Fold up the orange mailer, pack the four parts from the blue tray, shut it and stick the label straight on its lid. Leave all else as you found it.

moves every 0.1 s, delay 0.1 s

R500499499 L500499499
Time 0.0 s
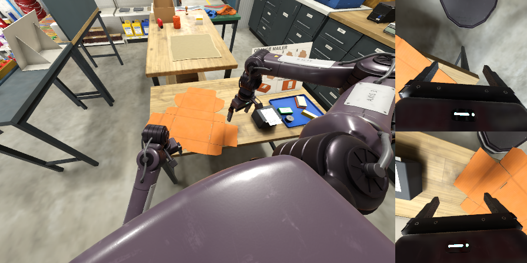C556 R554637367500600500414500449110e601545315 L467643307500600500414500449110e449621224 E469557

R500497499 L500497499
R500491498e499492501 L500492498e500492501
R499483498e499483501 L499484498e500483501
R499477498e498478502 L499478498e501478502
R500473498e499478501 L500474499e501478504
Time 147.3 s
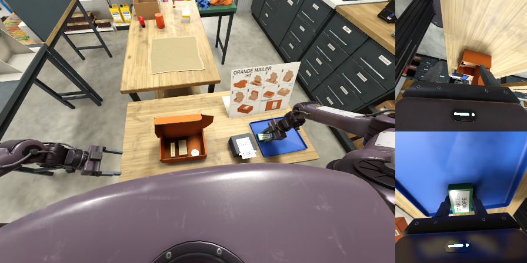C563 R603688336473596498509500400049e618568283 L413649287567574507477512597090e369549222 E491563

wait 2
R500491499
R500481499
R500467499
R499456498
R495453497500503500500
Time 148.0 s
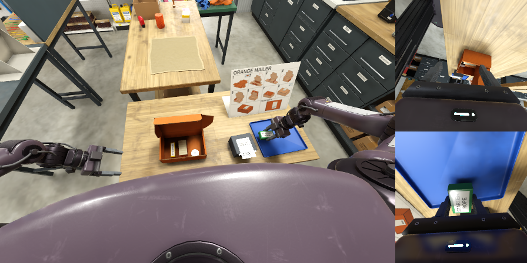C563 R603674336473596498508500400048e622561278 L413649287567574507477512597090e369549221 E491563

R487457496500506500500
R473470492499513500500
R460484490500520501500
R451493487500524501500
R448496486500526501500
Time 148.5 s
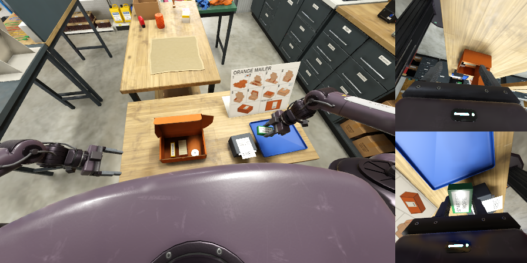C563 R587661332473596506479500402049e627553269 L413649287567574507477512597090e369549222 E491563

R447497486500527500500
R447498485500527500500
R447498486500527501500
R448498486500527501500e492513519
R449498485500526500500
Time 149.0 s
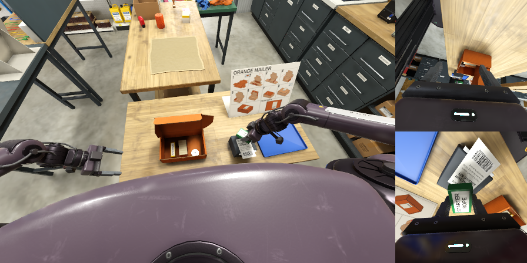C563 R557660324479596518434500425048e625557273 L413649287567574507477512597090e369549222 E491563

R449497486500526500500
R450498484500526500500
R451498486500525500500
R449499490500521500500e456534544
R448501495500516500500e447532544
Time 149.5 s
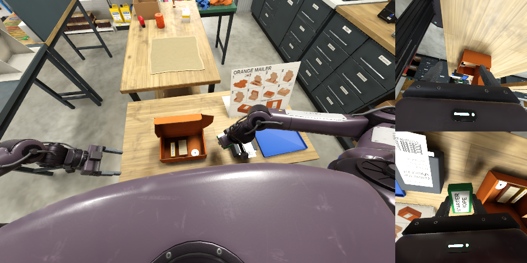C563 R529659317490596526407500463048e609573292 L413648287567574507477512597090e369549222 E491563

R447502501e444527538
R447503506500501500500e445522530
R449506508e448517523
R453509509501499501500e452513516
R465519512503504501500
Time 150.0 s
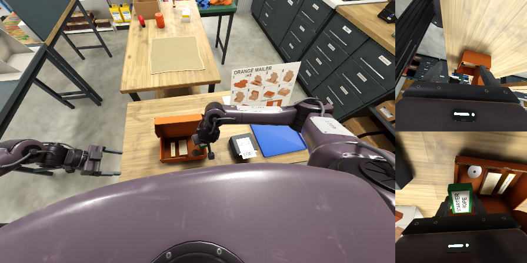C563 R501662321492596526405501468048e581584307 L414648287567574507477512597090e370549221 E491563

R479530514504510502500
R492539512504513502500
R501542510505513502500e491512493
R503537506504508501500e493507496
R503528502502503501500e495505497
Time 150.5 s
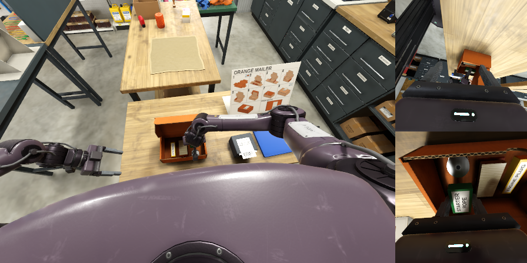C563 R495682327496594535401501487048e572591306 L414648287567574507477512597090e370549221 E491563

R502517499e497503498
R502509499500501501511
hold
R502501499500500500500
R502500499
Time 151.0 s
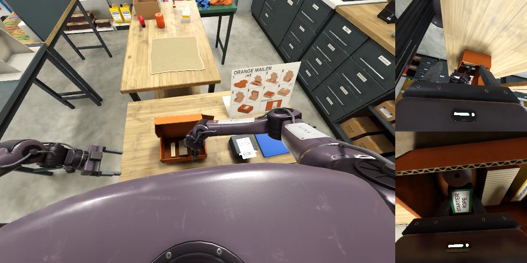C563 R495687327496594535401500488048e571592305 L414649287567574507477512597090e370549221 E491563

hold
hold
R501498499 L502499500500499500460
R501491499 L506500502500494502460
R501482499500499500500 L510503505499488504460
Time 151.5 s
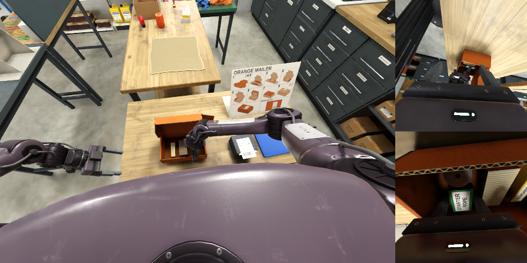C563 R495686327496594535401500488059e572592305 L415649288566575510473512596086e370549220 E491563

R500468497500495500500e506492505 L516506510498480507460
R500456494500491500500e508488507 L522507514498472509464
R505453490499488500500e512486506 L524508516498468509500
R511458487499488500500e516486504 L524508516498466509500
R526470486498496499500e522488499 L524508516498466510500
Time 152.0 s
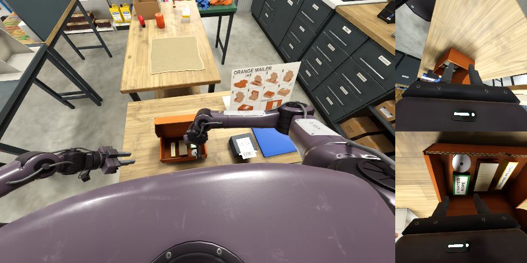C563 R497664324490594533404500472059e579586307 L426653296542584534428508569036e370549218 E491563

R540482485497504499503e529490493 L524508515499466510500
R549491485496508499500 L529510516501466507500
R552495486496508500500 L533513518504466503500e505527563
R547496492496499502500 L536517518507467500500
R541496499498488504500 L535519517509470499500
